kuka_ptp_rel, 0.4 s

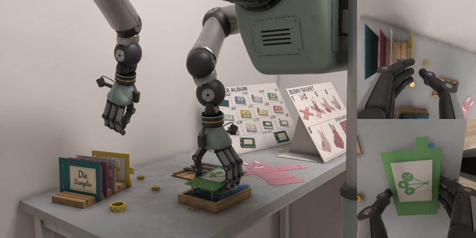R joints 87 2 -119 118 -70 -16 27, 307 -21 65, 2 -8 -100, -100 5 -2, 97, tips 0 -62 145, 23 52 146, 0 52 146, -23 53 147. L joints 109 17 -125 100 -47 -8 -90, 608 46 197, 37 -13 -92, 11 -98 19, 9, tips 0 14 144, 23 -13 146, 0 -12 146, -23 -13 147. Torso joints 817. Base. Camera -289 830 376, 64 -76 -14, -77 -64 -4

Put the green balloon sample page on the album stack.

R: PTP_REL {A1 -1.13, A2 -0.18, A3 -0.88, A4 -1.16, A5 0.67, A6 -0.98, A7 -0.88}
R: GRIP(82.0)
L: GRIP(9.0)
